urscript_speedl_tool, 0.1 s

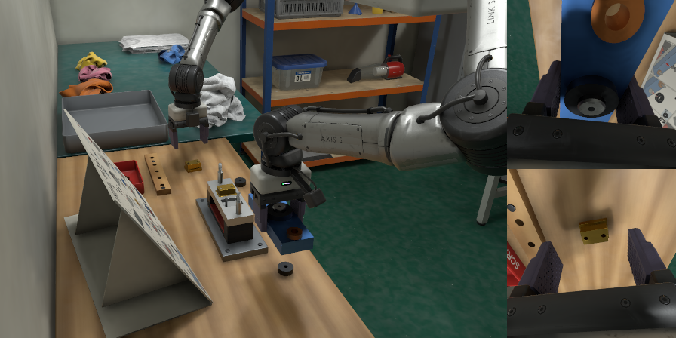R -169 551 1236, 0 100 0, 90 0 44, 75. L 54 485 746, 0 100 0, -94 0 -33, 58. Base. Camera 633, 1 46 89, 100 -2 0

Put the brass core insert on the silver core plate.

speedl(in_tool([-0.023, -0.001, 0.041, 0.00, 0.00, -0.05]), a=5) # right
rq_move(52) # right
speedl(in_tool([0.000, 0.000, 0.000, 0.00, 0.00, 0.00]), a=5) # left
rq_move(133) # left
set_base([0.000, 0.000, 0.00])
